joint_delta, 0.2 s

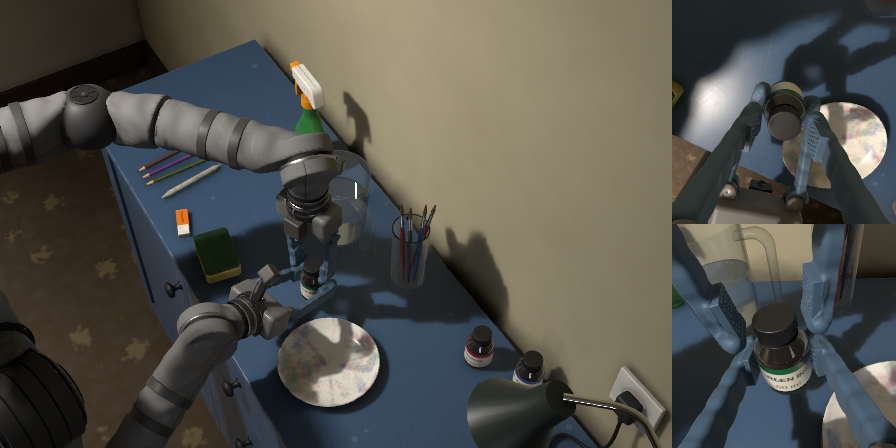R joints -8 -4 -11 122 150 56 -6, 564 -165 871, 93 0 -37, 0 -100 0, 40. L joints 86 -14 -92 50 -125 105 -142, 558 -165 921, 0 0 -100, 11 -99 0, 43. Camera -57 -838 2131, 45 45 -77, 69 -72 -2

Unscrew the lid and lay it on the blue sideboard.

R500500500500500500500490 L500500500500500500500460
